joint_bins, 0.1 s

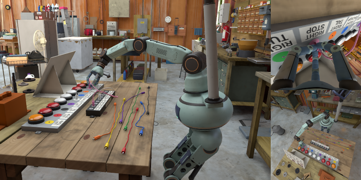R joints 29 64 43 47 71 -106, 665 -202 45, 34 55 -77, 39 66 64, 2, tips 0 -5 141, 10 3 144, -10 4 144. Torso joints 266. Base. Camera 200 1369 464, 9 -96 -27, -100 -9 1

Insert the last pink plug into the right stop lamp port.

128 128 128 128 128 128 15 128 126 128 130 129 128 127 129 128 128 128 128 128
